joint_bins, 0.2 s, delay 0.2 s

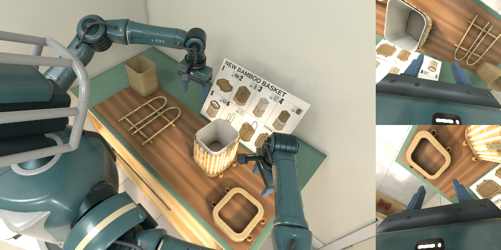R joints 100 62 -99 98 -85 89 -109, 465 -330 210, -1 1 -100, 57 82 0, 68. L joints 117 9 -113 67 -58 85 62, 532 37 308, 0 0 -100, -19 98 0, 69. Torso joints 420. Base. Camera 75 -399 901, 43 45 -78, 72 -70 0

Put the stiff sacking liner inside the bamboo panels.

128 132 120 135 125 119 191 157 130 151 118 137 124 123 144 161 128 128 128 128
